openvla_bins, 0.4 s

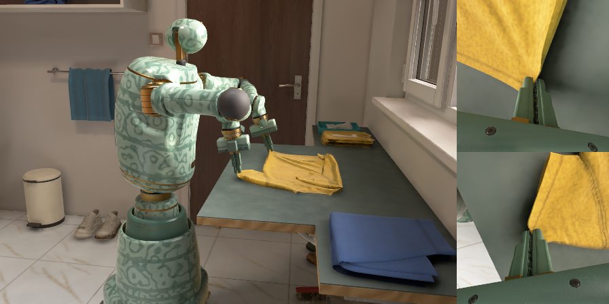R 34 63 1523, 15 96 22, 98 -11 -19, 2. L 183 -14 1845, 32 93 19, -93 27 24, 2. Base. Camera 1289, 1 -97 -26

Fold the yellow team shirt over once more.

131 114 124 128 128 129 0 129 123 127 129 127 133 0 128 128 128
